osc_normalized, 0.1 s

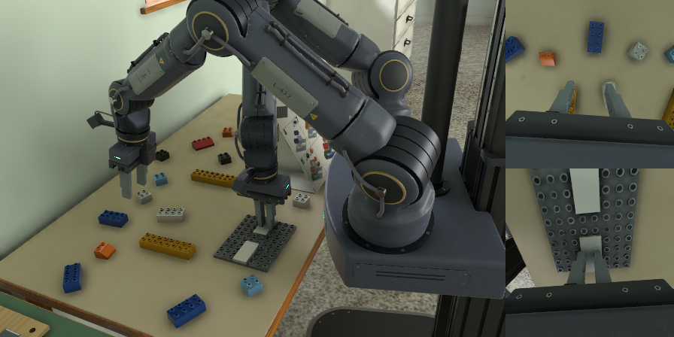R 309 25 25, -1 -1 -100, 96 -28 0, 13. L 599 49 122, 20 -3 -98, -18 -98 0, 48. Base. Camera 141 847 639, 20 -85 -49, -98 -18 -7

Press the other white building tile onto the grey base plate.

[-0.001, -0.002, 0.006, 0.000, 0.000, 0.000, 0.77, 0.000, 0.000, 0.000, 0.000, 0.000, 0.000, 0.13, 0.000, 0.000, 0.000]
